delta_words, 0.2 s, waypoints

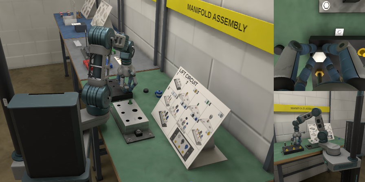R -54 745 1356, 0 100 0, -91 0 42, 27, tips 0 -23 158, 23 0 158, 0 24 158, -23 0 158. Base. Camera 1701, 0 49 87, 100 -1 0

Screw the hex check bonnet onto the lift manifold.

R right 0 close 16t500516492i476500487m500476487r524500487 B500500500
